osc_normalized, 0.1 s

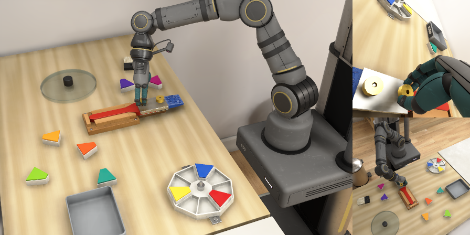R 451 -175 53, 1 0 -100, 47 88 0, 17, tips 13 24 104, 18 54 105, 3 55 105. Base. Camera 733 853 843, -27 -73 -63, -94 35 0

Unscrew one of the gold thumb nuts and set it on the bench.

[-0.002, 0.000, -0.001, 0.002, 0.003, 0.099, 0.95, 0.000, 0.000, 0.000, 0.000, 0.000, 0.000, 0.000, 0.000, 0.000, 0.000, 0.000, 0.000]
